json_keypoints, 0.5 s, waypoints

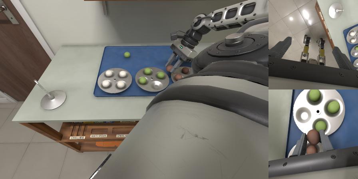R 225 -515 93, 21 37 -90, 87 -49 0, 34. L 461 108 434, 0 0 -100, 0 -100 0, 110. Base. Head -51 52. Camera 87 -58 479, 39 -48 -79, -78 -63 0
{"right": {"points": [199.5, -559.4, 201.3, 201.4, -501.7, 92.8, 248.3, -528.2, 92.9]}, "left": {"points": [461.0, 107.6, 553.7, 461.0, 42.6, 433.7, 461.0, 172.6, 433.7]}, "base": [0.0, 0.0, 0.000], "head": [-0.890, 0.908]}

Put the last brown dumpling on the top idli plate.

{"right": {"points": [117.8, -591.3, 187.6, 90.8, -540.9, 78.9, 143.0, -540.2, 78.8]}, "left": {"points": [461.3, 107.4, 553.9, 461.3, 42.3, 433.9, 461.2, 172.3, 433.9]}, "head": [-0.893, 0.906]}
